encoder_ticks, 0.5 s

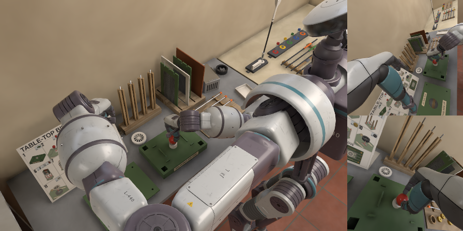R joints 27 0 -61 104 -20 -103 69, 473 196 88, 0 -1 -100, 97 -24 0, 10, tips 17 35 152, 25 78 154, 9 55 88. L joints 56 105 -52 115 121 -53 -41, 457 519 428, 0 0 -100, -71 71 0, 119, tips 22 14 152, 30 -130 154, 6 -130 154. Torso joints 562. Base. Camera -192 769 1241, 50 -43 -75, -66 -75 0
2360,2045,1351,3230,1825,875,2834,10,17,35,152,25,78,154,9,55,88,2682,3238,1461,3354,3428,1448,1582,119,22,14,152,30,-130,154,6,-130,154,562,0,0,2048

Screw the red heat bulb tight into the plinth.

2358,2046,1350,3226,1823,876,2838,19,3,32,153,41,82,155,9,55,88,2683,3239,1461,3354,3429,1448,1582,119,22,14,152,30,-130,154,6,-130,154,562,0,0,2048
